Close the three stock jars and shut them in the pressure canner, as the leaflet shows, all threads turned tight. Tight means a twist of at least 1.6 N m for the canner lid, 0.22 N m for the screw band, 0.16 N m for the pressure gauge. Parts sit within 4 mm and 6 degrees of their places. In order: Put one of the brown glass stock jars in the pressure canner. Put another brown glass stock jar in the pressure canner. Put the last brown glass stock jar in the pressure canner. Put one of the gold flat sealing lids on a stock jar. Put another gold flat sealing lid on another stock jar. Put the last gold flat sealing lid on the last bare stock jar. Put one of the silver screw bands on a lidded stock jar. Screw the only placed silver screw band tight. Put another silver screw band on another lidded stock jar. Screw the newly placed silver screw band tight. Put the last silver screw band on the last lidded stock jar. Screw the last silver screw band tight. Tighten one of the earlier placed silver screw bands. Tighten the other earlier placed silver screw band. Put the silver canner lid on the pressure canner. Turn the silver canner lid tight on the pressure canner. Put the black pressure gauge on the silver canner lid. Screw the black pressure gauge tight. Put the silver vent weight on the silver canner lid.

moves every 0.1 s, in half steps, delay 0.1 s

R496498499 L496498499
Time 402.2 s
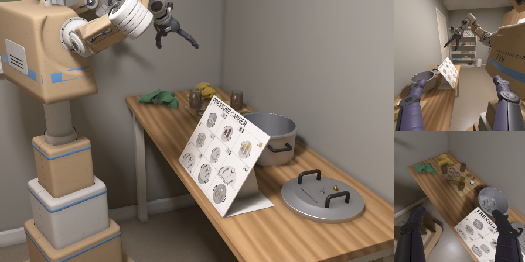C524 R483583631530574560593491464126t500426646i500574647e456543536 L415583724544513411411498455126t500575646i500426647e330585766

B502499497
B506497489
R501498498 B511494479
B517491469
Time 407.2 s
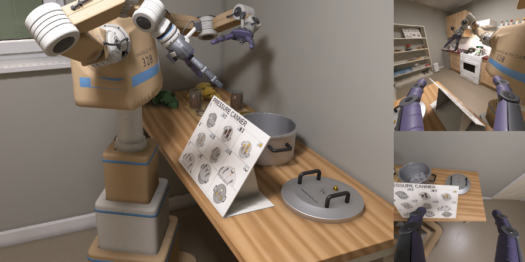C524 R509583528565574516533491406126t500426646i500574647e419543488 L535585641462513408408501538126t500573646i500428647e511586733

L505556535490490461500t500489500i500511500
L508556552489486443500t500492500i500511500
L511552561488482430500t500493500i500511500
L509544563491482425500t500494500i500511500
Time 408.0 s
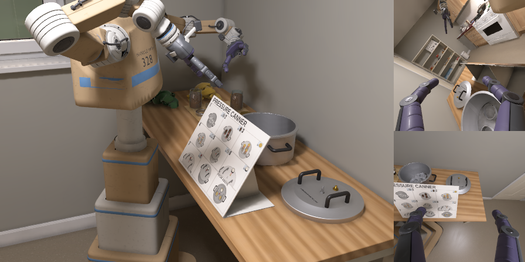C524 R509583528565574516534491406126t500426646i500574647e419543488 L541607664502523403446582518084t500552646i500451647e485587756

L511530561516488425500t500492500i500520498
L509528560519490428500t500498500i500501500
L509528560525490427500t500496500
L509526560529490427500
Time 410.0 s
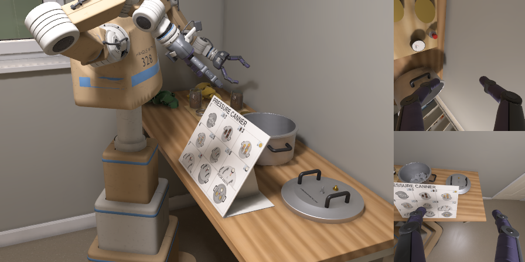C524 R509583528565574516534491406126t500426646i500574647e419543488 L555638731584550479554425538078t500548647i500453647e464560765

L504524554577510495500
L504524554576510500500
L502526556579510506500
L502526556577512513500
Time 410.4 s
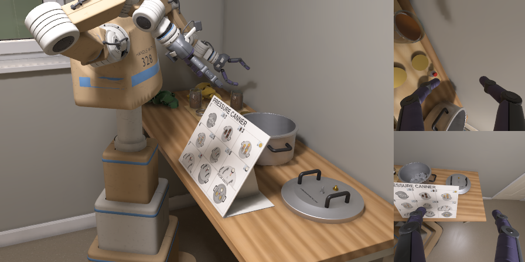C524 R509583528565574516534491406126t500426646i500574647e419543488 L556645745583555504555418485078t500548647i500453647e466564765

L504528554575514519500
L502530556573514525500
L501532557573516529500
L501532554567518533500
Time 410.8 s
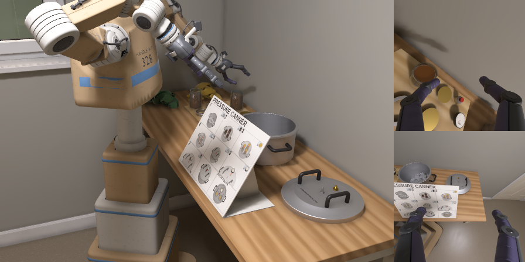C524 R509583528565574516534491406126t500426646i500574647e419543488 L557652757576560527562449440078t500548647i500453647e468571765

L500538552562518537500
L498540548553516535500
L499540536540514530500
L499538522524508522500
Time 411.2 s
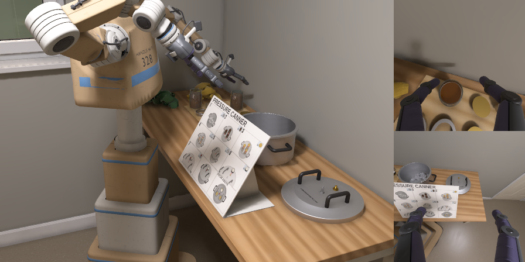C524 R509583528565574516534491406126t500426646i500574647e419543488 L557661768564564542560493420078t500548647i500453647e470581763

L498522510512504511500
hold
hold
hold
hold
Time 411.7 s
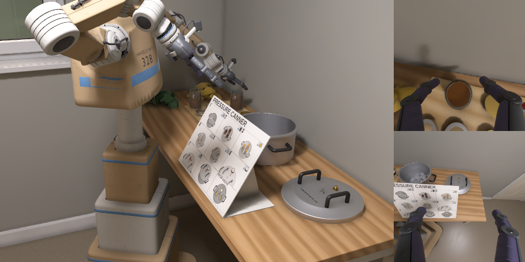C524 R509583528565574516534491406126t500426646i500574647e419543488 L557664770562565545558500419078t500548647i500453647e471584762

hold
L498496499
L497494498
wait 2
L497496500
hold
L494504498
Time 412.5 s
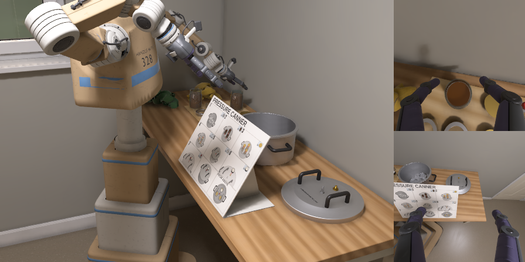C524 R509583528565574516533491406126t500426646i500574647e419543488 L557664770562565545558500419078t500548647i500453647e471583762

L486514495
L483528496
L486544495
L491544496
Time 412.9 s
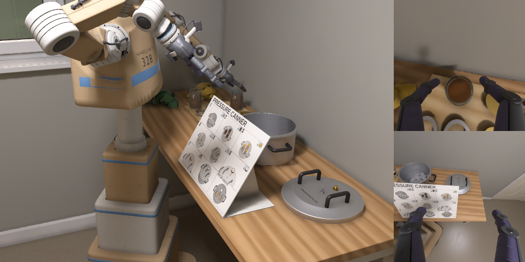C524 R508583528565574516534491406126t500426646i500574647e419543488 L555669769562565545558500419078t500548647i500453647e471587762

L494534498
L496520499
hold
hold
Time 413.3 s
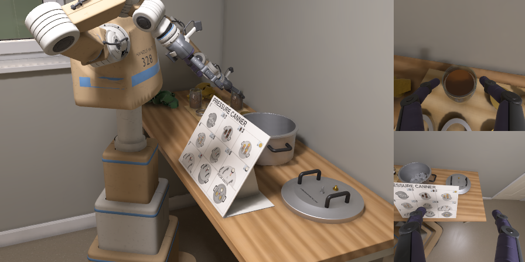C524 R509583528565574516534491406126t500426646i500574647e419543488 L554676769562565545558500419078t500548647i500453647e471591760

L498496499
hold
Lt500488500i500511500
Li500512500
L500498497i500512500
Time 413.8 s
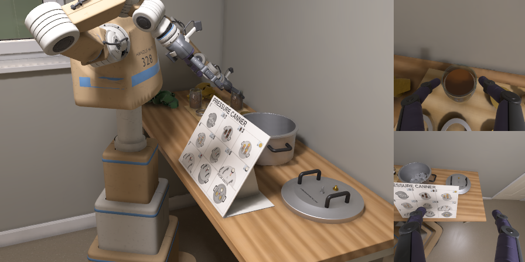C524 R509583528565574516534491406126t500426646i500574647e419543488 L554676769562565545558500419063t500540647i500460647e471591760

Lt500499499i500504499
L498488499t500489497i500519496
L498472499t500477494i500535490
L502456487t500472492i500540486
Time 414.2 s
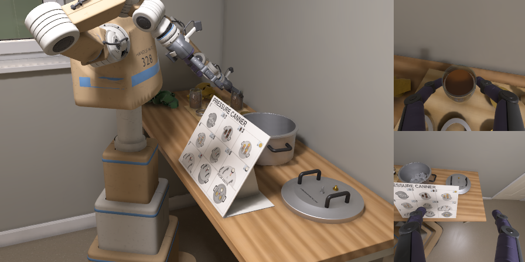C524 R509583528565574516534491406126t500426646i500574647e419543488 L554674768562565544558500419056t500537646i500465646e471590761

R497498498 L507442469501502498500t500474493i500537487
L514436446501506498500t500471492i500539487
L520434423500508500500t500474493i500536488
L523442411500508500500t500476494i500534489
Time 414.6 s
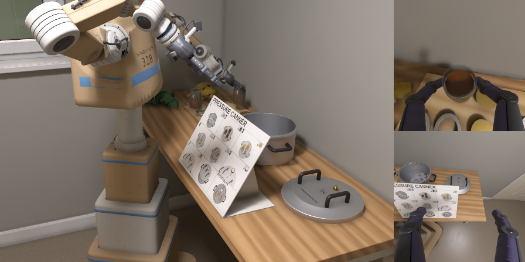C524 R509583528565574516533491406126t500426646i500574647e419543488 L557662757564564542555500417055t500536646i500465646e472586762

L526448404500508500500t500477494i500533490
L527452399500508500500t500478495i500532491
L528456398500508500500
L524462414500508500500i500531491
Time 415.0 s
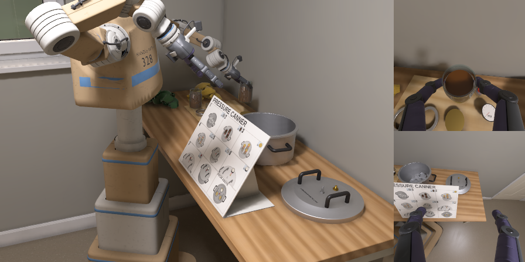C524 R509583528565574516533491406126t500426646i500574647e419543488 L563652736566564538550500413055t500536646i500464646e481596755

L515474444500506500500t500479495
L508484461
L512484459501504498500e528550454
L513482458500506497500e499590428
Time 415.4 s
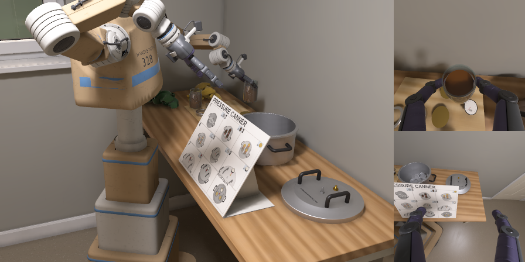C524 R509583528565574516533491406126t500426646i500574647e419543488 L567648725568564535546500411055t500536646i500464646e488607745

L505488472500502500500e477604418
L501490474e481586416
L510478444500502500500e503568402
L521470412500508500500e521544405
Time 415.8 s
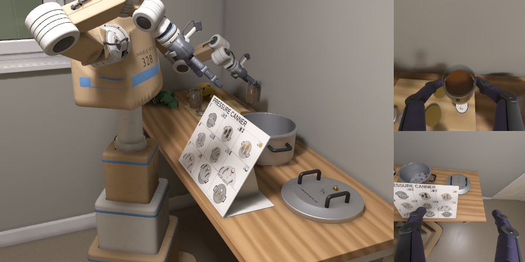C524 R508583528565574516533491406126t500426646i500574647e419543488 L569646716568565533544500410055t500536646i500464646e485626725

L526466396501510498500e533516428
L527466396501510498500e543498449
L528470395501510498500e549484451
L527474396500510497500e555476450
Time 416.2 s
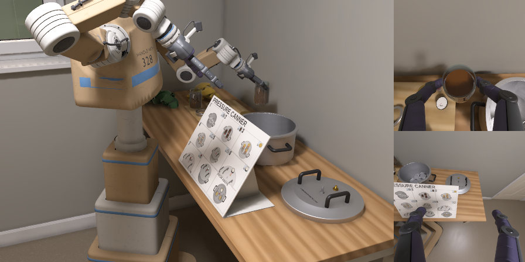C524 R509583528565574516533491406126t500426646i500574647e419543488 L576640693571565529537501407055t500536646i500464646e493627710

L528478398498510499500
L528480398498512499500
L528484395498512499500
L527490396500510500500
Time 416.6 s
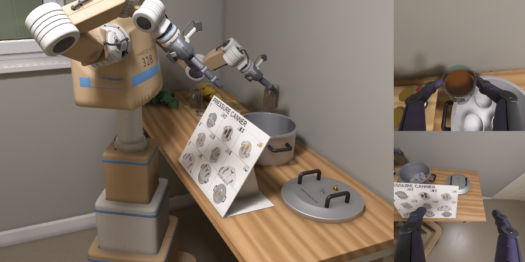C524 R509583528565574516533491406126t500426646i500574647e419543488 L582637669573564523530501405055t500536646i500464646e505619699

L522500410500510500500
L520508423498510499500
L513518450
L506522475497504500500
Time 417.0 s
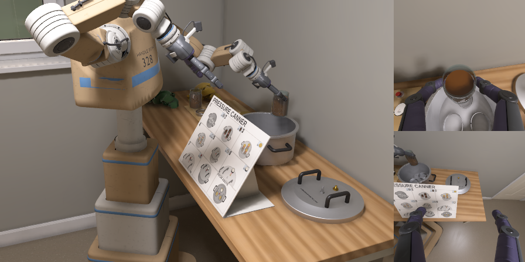C524 R509583528565574516533491406126t500426646i500574647e419543488 L587639652574564520525501403055t500536646i500464646e514609693

L500514490
hold
hold
hold
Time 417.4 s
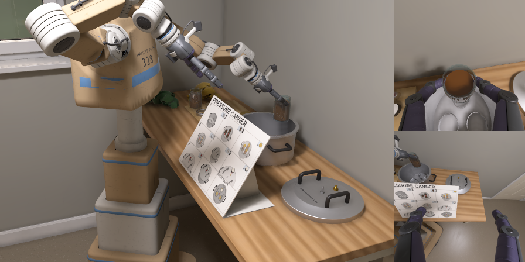C524 R509583528565574516533491406126t500426646i500574647e419543488 L588641650574564519524500403055t500536646i500464646e515607693

hold
hold
L497496505
L495496507
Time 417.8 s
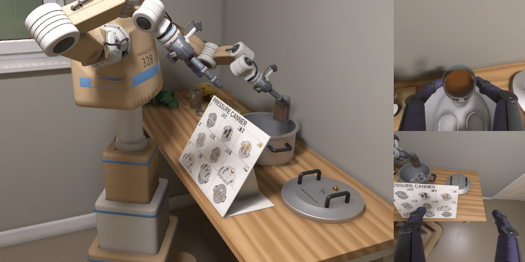C524 R509583528565574516533491406126t500426646i500574647e419543488 L588642650574564519524500403055t500536646i500464646e515607694

hold
hold
hold
L497516500
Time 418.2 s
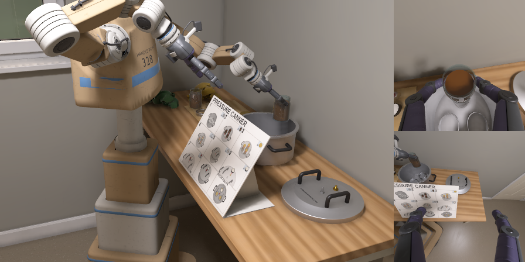C524 R509583528565574516533491406126t500426646i500574647e419543488 L587642651574564519524500403055t500536646i500464646e514608694

L500540500
L502562501
L500576503
L499580504
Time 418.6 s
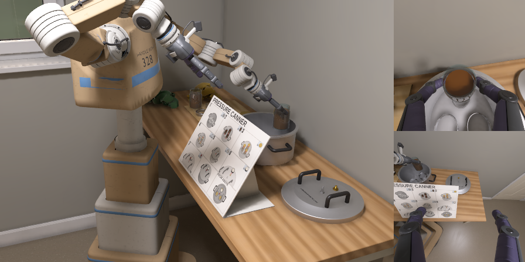C524 R509583528565574516533491406126t500426646i500574647e419543488 L588655650574564519524501403055t500536646i500464646e516604695

L498578503
L497556500
L496536502
L496516502
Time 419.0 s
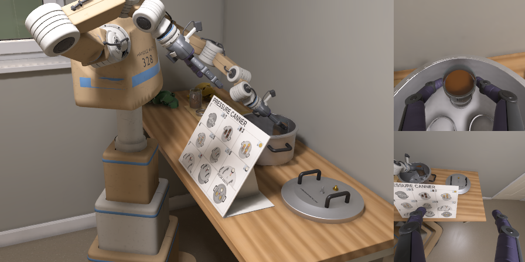C524 R509583528565574516533491406126t500426646i500574647e419543488 L588669650574564519524501403055t500536646i500464646e516605693

L496502502
hold
hold
L497498500
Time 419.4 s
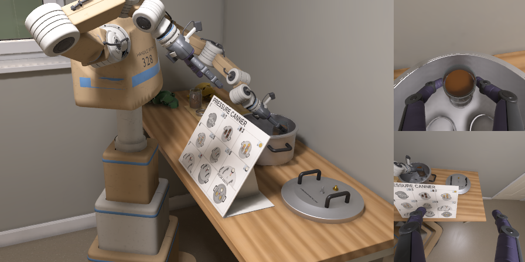C524 R509583528565574516534491406126t500426646i500574647e419543488 L588670650574564519524500403055t500536646i500464646e516605693

L496502502
L494506501
L496508502
L497506500
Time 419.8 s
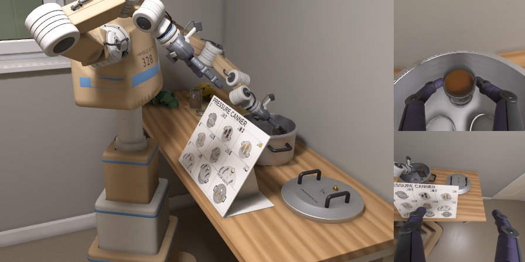C524 R509583528565574516533491406126t500426646i500574647e419543488 L588672650574564519524500403055t500536646i500464646e516605692

L496506502
L496508502
L498508503
L498506503
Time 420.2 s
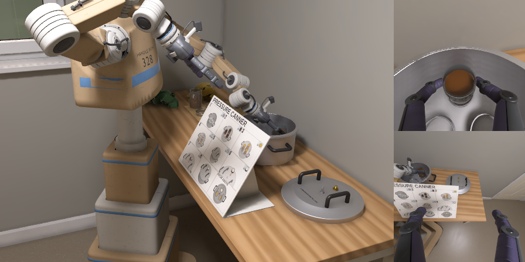C524 R509583528565574516533491406126t500426646i500574647e419543488 L588675650574564519524500403055t500536646i500464646e515606691

L496506502
L496506502
L497506500
L497508500
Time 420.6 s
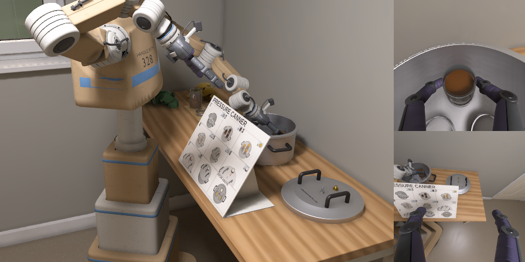C524 R509583528565574516533491406126t500426646i500574647e419543488 L588676650575564519524500403055t500536646i500464646e515606690

L498496503
L497494505
hold
hold
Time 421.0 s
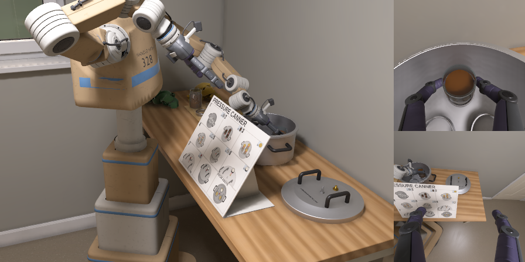C524 R509583528565574516533491406126t500426646i500574647e419543488 L588676650574564519524500403055t500536646i500464646e515606690

hold
hold
L497496500
Le508484481
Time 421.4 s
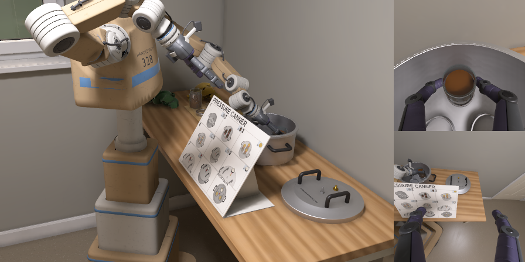C524 R509583528565574516533491406126t500426646i500574647e419543488 L588676650574564519524500403055t500536646i500464646e515606690

L497496500e514470470
Le514466466
Le512468462
Le510468461
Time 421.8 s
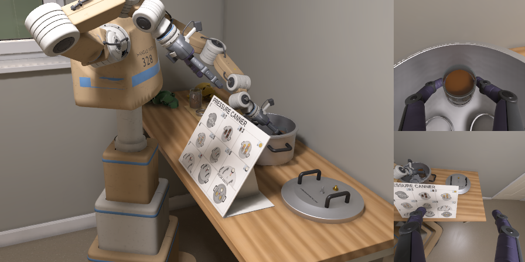C524 R509583528565574516533491406126t500426646i500574647e419543488 L588676650575564518524500403055t500536646i500464646e518599684

Le506470460
Lt500481496i500529491e503472458
L498496503t500491499i500515498e500480468
Lt500501500i500500501
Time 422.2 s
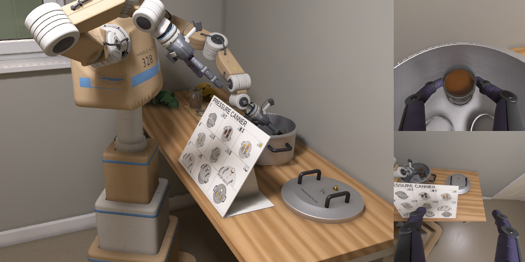C524 R509583528565574516533491406126t500426646i500574647e419543488 L588676650575564518524500403055t500536646i500464646e519593677

Lt500502500i500498500
Lt500504500i500496500
Lt500510500i500489499
Lt500511500
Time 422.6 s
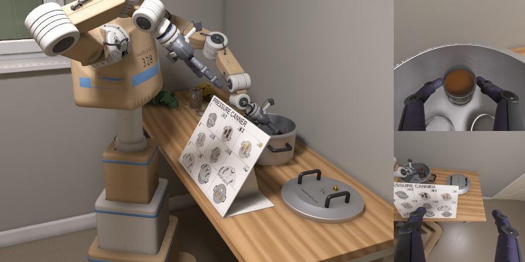C524 R509583528565574516534491406126t500426646i500574647e419543488 L588676650574564519524500403065t500541646i500460647e519593677

Lt500507500i500493500
Lt500502500
Lt500499500
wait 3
L499482502
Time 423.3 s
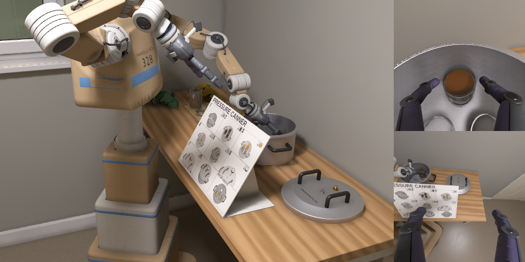C524 R509583528565574516533491406126t500426646i500574647e419543488 L588676650574564519524500403078t500548646i500453647e519593677

L499462502
L499440512499498502500
L500424524
L500420549499494504500
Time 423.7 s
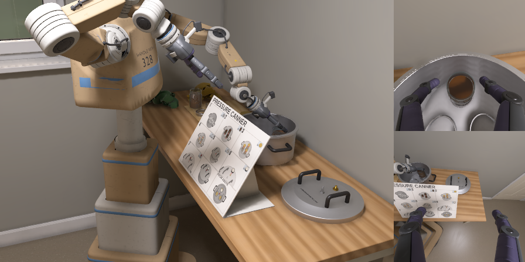C524 R509583528565574516534491406126t500426646i500574647e419543488 L588665652574565519525500403078t500548646i500453647e523585682

L498426579499490509500
L494444599496486512500
L486460610495484514500e504452581
L476470618495484514500
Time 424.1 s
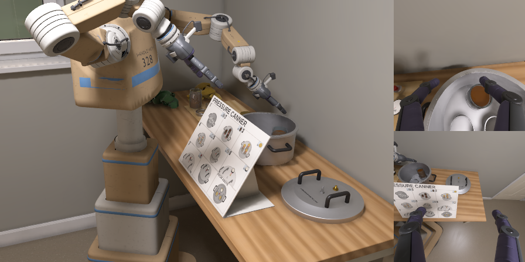C524 R509583528565574516534491406126t500426646i500574647e419543488 L587653672567571523533500406078t500548646i500453647e525574699

L468480615495484514500
L459486613495484514500
L453492609496486512500
L447496607496486512500
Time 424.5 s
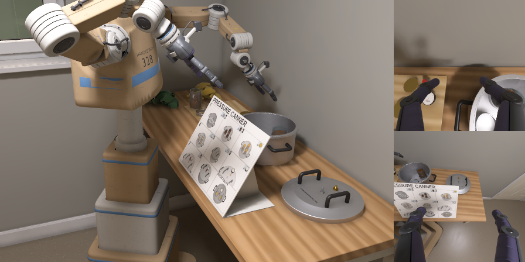C524 R509583528565574516534491406126t500426646i500574647e419544487 L579650696557578527543500410078t500548646i500453647e520569720

L441498605494486513500
L433502602494486513500
L430504595495488511500
L426506592496488509500
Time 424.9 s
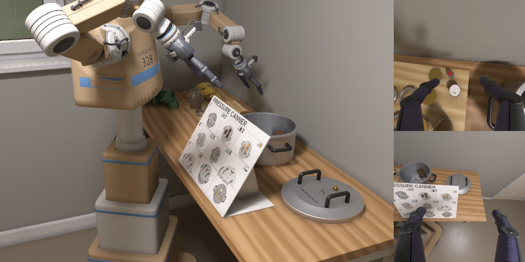C524 R509583528565574516534491406126t500426646i500574647e419544487 L565651718547583528552500414078t500548646i500453647e509568740

L422506590496488509500
L420508586493488510500
L418508582493488510500
L415510579494488508500
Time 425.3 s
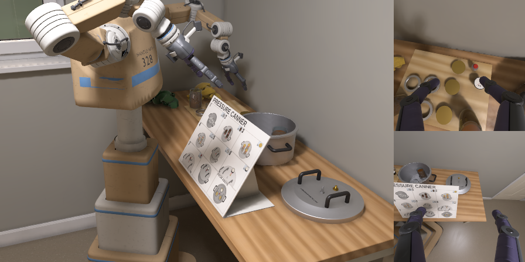C524 R509583528565574516534491406126t500426646i500574647e419543487 L547653737539588528559500419078t500548646i500453647e490569756

L411512577494490508500
L411512574494490508500
L409512573495490507500
L405514572495490507500
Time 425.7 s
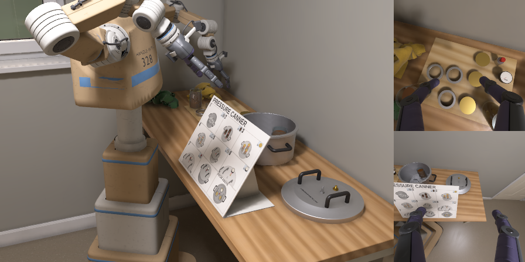C524 R509583528565574516534491406126t500426646i500574647e419543488 L528656754532591527565500424078t500548646i500453647e466572765

L404516570495490507500e387514508
L410518562495492507500
L414520557495492507500
L428522547497494505500
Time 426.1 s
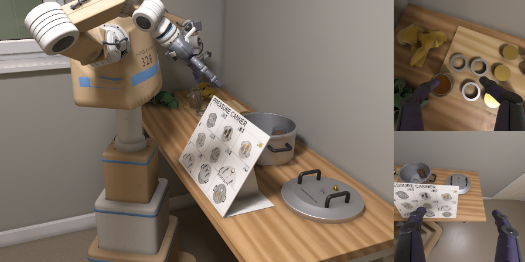C524 R508583528565574516534491406126t500426646i500574647e419543488 L508661769526593526570500428078t500548646i500453647e443574766

L447522534498496503500
L469514520499496502500e472506495
L487506508
L497500500500500500500
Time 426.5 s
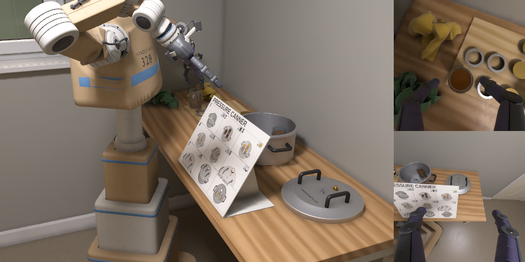C524 R508583528565574516534491406126t500426646i500574647e419543488 L500665774524594525572500430078t500548646i500453647e436575764

hold
hold
L500506497
L500520493
L500530493
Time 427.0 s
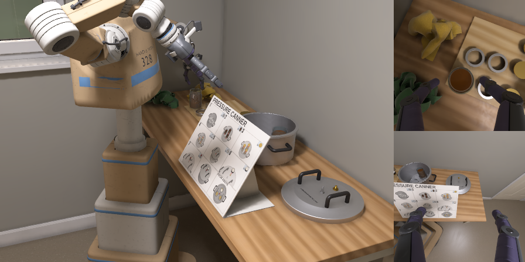C524 R508583528565574516534491406126t500426646i500574647e419543488 L501666773524594525571501430078t500548646i500453647e437575765

L501538496
L500536497
L498526499e509508501
L498514499e503510500
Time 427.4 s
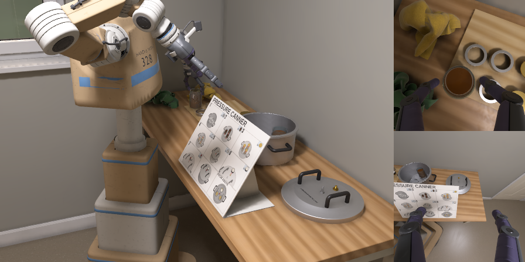C524 R509583528565574516534491406126t500426646i500574647e419543488 L501674773523594525572501430078t500548646i500453647e441576765

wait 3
L498498499
hold
Lt500493500i500507500
L497498500t500489500i500512500
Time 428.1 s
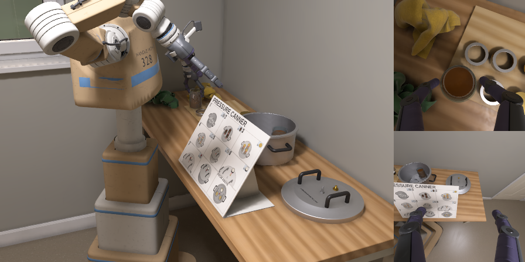C524 R509583528565574516533491406126t500426646i500574647e419543488 L501676772524594525571500430078t500548646i500453647e441577765

Lt500489500i500512500
L496498499t500499500i500501500
L497494498t500492499i500513498
L498480499t500481496i500530493
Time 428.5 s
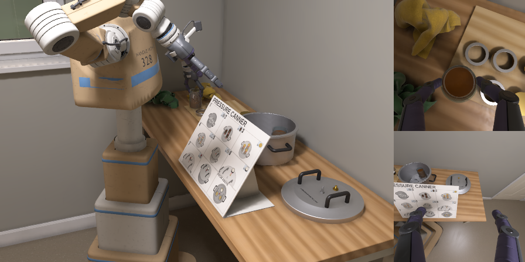C524 R509583528565574516534491406126t500426646i500574647e419543488 L501676773524594525571500430064t500540646i500460647e440577765

L503464495500502500500t500471492i500542486
L518454481500508500500
L536450467500516500500t500470491i500539486
L556446449500524500500t500473493i500536488
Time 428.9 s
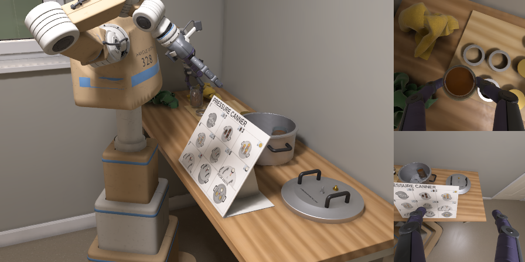C524 R508583528565574516533491406126t500426646i500574647e419543488 L504669770525594524568500427055t500536645i500465646e441575765

L568448435500528500500t500476494i500534489
L572454429500532500500t500477494i500532490
L574458423500534500500t500478495i500531491
L571462420500534500500i500530491
